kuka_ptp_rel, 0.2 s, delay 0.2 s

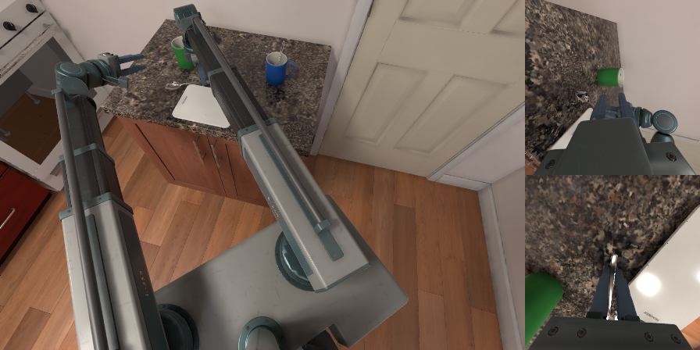R joints 4 181 181 0 -90 -79, 809 -227 13, -1 0 -100, -97 26 1, 10. L joints -3 109 147 59 -55 20, 835 -42 152, 54 -73 -42, 26 -33 91, 22. Torso joints 633. Camera 18 -33 694, 40 -24 -88, -50 -86 0

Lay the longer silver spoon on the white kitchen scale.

R: GRIP(0.0)
L: PTP_REL {A1 0.04, A2 0.1, A3 0.1, A4 0.08, A5 0.00, A6 -0.07}
SET_torso({t1 20.9})
